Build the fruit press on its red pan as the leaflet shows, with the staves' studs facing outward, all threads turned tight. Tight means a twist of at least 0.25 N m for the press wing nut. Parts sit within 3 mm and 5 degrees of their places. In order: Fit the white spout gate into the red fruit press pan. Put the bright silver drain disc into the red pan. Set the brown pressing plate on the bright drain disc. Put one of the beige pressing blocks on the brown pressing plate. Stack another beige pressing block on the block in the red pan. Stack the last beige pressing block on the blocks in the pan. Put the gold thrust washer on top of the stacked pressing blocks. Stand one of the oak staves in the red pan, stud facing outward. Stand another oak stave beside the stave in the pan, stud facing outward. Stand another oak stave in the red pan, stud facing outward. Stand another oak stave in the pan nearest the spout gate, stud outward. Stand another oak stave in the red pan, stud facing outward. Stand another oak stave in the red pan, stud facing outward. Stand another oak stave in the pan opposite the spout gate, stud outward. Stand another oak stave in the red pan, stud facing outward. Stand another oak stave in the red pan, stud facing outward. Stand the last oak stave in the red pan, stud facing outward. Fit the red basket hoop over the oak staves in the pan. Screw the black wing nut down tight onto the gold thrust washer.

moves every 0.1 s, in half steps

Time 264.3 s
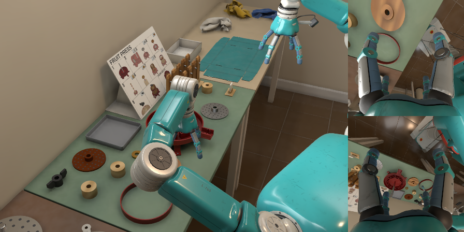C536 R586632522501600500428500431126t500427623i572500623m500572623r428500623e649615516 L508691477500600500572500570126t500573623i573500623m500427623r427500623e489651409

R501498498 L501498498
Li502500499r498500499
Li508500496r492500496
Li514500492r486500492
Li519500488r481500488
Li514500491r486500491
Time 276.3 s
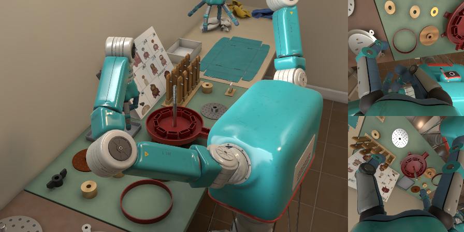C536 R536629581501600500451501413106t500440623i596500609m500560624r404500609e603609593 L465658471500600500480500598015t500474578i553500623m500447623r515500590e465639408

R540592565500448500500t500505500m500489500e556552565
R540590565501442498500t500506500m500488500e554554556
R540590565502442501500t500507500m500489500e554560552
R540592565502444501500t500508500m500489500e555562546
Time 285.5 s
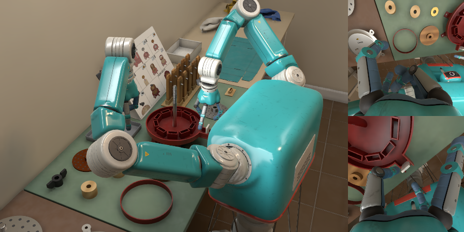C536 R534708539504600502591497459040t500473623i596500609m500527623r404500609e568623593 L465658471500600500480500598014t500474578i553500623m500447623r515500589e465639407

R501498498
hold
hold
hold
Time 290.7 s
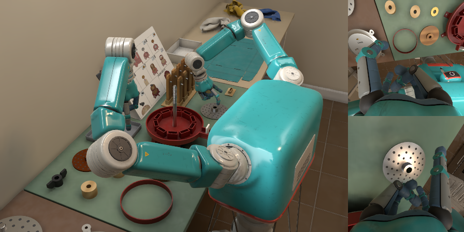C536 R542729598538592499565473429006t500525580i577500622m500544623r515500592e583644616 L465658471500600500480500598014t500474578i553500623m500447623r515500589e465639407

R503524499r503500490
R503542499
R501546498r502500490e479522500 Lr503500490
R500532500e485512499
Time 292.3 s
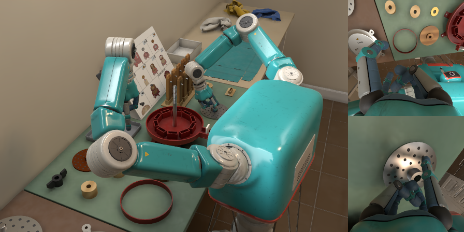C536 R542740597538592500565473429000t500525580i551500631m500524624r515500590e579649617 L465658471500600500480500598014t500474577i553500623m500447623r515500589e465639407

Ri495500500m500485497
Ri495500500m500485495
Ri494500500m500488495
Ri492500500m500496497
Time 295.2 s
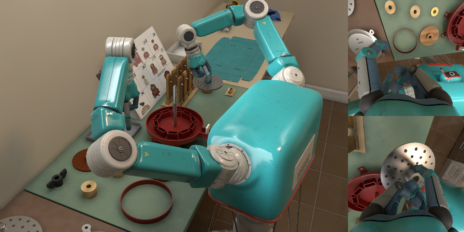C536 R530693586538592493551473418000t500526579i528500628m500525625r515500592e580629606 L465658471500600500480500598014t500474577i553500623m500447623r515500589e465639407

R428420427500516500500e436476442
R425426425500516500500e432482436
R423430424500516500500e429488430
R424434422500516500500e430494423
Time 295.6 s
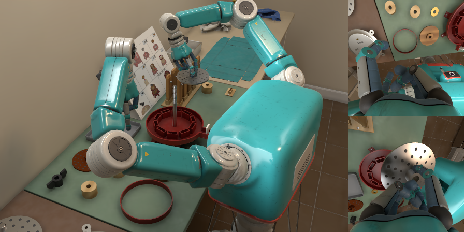C536 R513677570536593489540474412000t500526579i528500628m500525625r515500592e565625592 L465658471500600500480500598014t500474578i553500623m500447623r515500589e465639407

R427444424500516500500e431504422
R434458432500514500500e436512424
R454492455e454518450
R475522475499504502500e476516480
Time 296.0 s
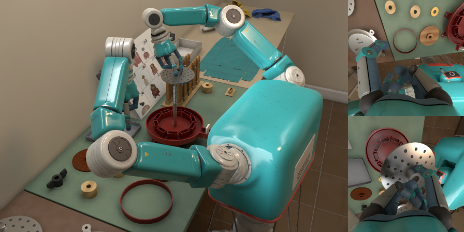C536 R499670556535593486532474409000t500526578i528500628m500525625r515500592e551627578 L465658471500600500480500598014t500474578i553500623m500447623r515500589e465639407

R491534491e490512501
R499532497e496508507
R501518498
hold
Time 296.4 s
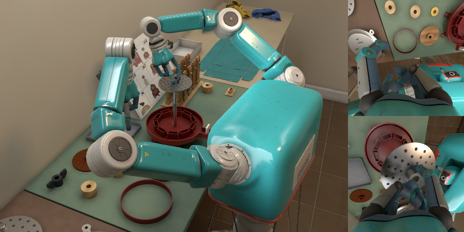C536 R497677555535593486531474409000t500526579i528500628m500525625r515500592e550629578 L465658471500600500480500598014t500474578i553500623m500447623r515500589e465640407

hold
hold
R501502498498500499500
R500510496
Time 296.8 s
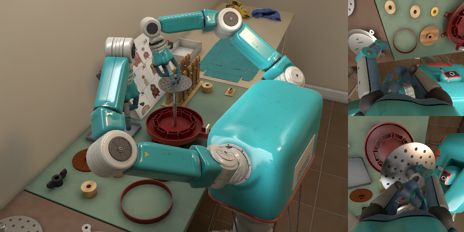C536 R497677555535593485531474409000t500526578i528500628m500525625r515500592e550630578 L465658471500600500480500598014t500474578i553500623m500447623r515500589e465639407

R500516496
R501522498
R503536499
R503552499499500502500e497514514
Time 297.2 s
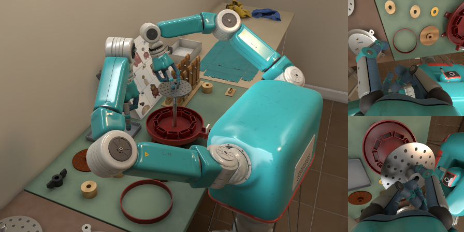C536 R497683554535592485531473409000t500526578i528500628m500525625r515500592e549632580 L465658471500600500480500598014t500474577i553500623m500447623r515500589e465639407

R501570498
R501582498e488540526
R503586499
R502586501
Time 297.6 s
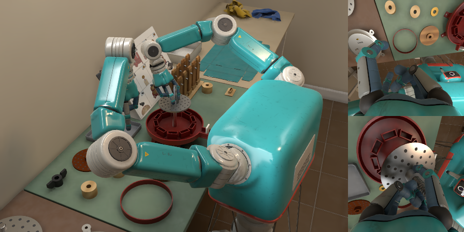C536 R497701554535593484531473409000t500526579i528500628m500525625r515500591e547639585 L465658471500600500480500598014t500474578i553500623m500447623r515500589e465639407

R501586498
R501584498e484540505
R503574499e484534500
R503558499e489530503
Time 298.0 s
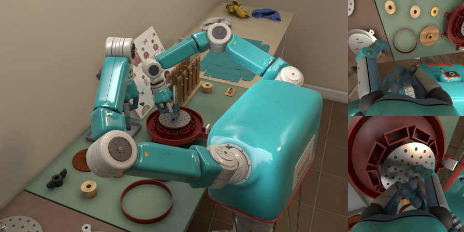C536 R497720554535592484531473409000t500526578i528500628m500525625r515500592e544648587 L465659471500600500480500598014t500474577i553500623m500447623r515500589e465640407

R503538499e492522502
R501524498e494514499
hold
hold
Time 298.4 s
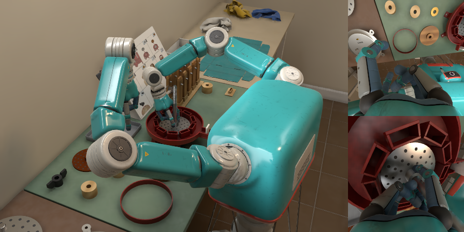C536 R497727554535593485531473409000t500526579i528500628m500525625r515500592e543652587 L465658471500600500480500598014t500474578i553500623m500447623r515500589e465639407

hold
R503496499
Ri503500500m500502499r503500490
Ri515500500m500514500
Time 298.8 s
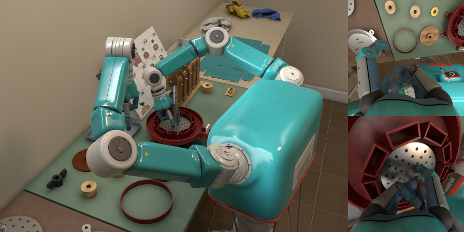C536 R497727554534593485531473409000t500526578i530500628m500526625r515500592e543652587 L465658471500600500480500598014t500474578i553500623m500447623r515500589e465639407

Ri515500500m500514500
Ri515500499m500516500
Ri509500497m500514499
Rm500508499
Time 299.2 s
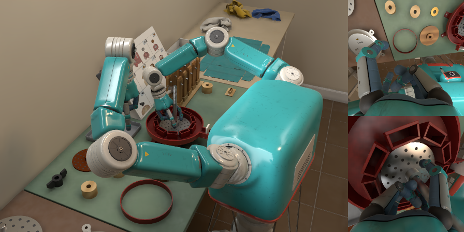C536 R497727554534593484531473409005t500526578i545500626m500544625r515500592e543651587 L465658471500600500480500598014t500474578i553500623m500447623r515500589e465639407

Ri501500497m500503499
Ri499500498m500500499
Ri499500498m500499499
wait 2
R496486503r503500490
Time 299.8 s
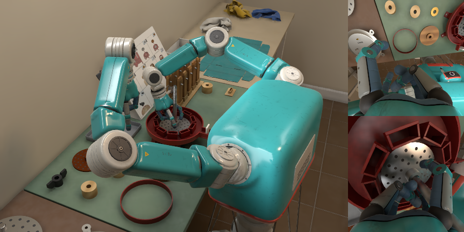C536 R497727554535593485531473409005t500526579i545500623m500544624r515500591e543651587 L465658471500600500480500598014t500474578i553500623m500447623r515500589e465639407

R491470504r503500490
R492452502r503500490
R498440499r502500490
R506452497
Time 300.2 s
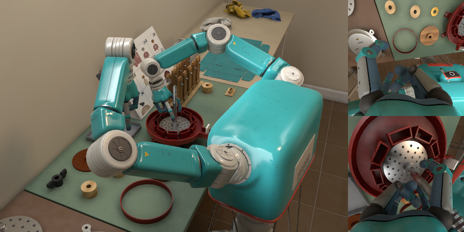C536 R496717555534593485531473409005t500526578i545500623m500544624r515500590e544648586 L465658471500600500480500598014t500474578i553500623m500447623r515500589e465639407

R513472493e512476499
R512486495
hold
Rr503500490
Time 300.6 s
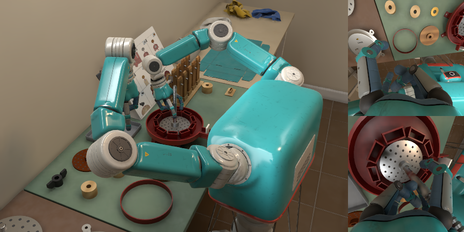C536 R497715554534593484531473409005t500526579i545500623m500544624r515500590e545645586 L465658471500600500480500598014t500474578i553500623m500447623r515500589e465639407

R500498500r503500490
Rr502500490
Rt500489519i522500500m500486499r492500512
Rt500464539i550500486m500495500r444500538
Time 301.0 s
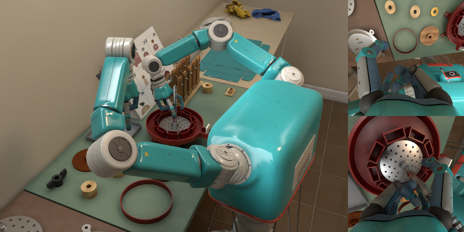C536 R497715554535593484531473409002t500523585i556500624m500539623r511500598e545645586 L465658471500600500480500598014t500474578i553500623m500447623r515500589e465639407

Rt500434543i546500485m500506500r395500520
Rt500434530i525500489m500519500r402500502
Rt500450510i508500495m500524499
Rt500459501i504500497m500527499
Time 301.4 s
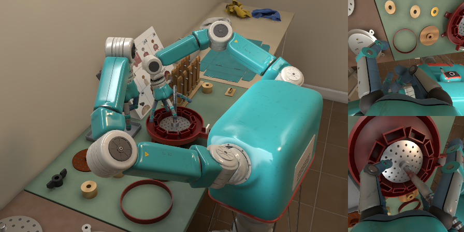C536 R497715554535593484531473409094t500450625i592500612m500558624r411500614e545645586 L465658471500600500480500598014t500474577i553500623m500447623r515500589e465639407

Rt500474499i504500497r490500492
Rt500485498
Rt500494499i502500498m500503500
hold
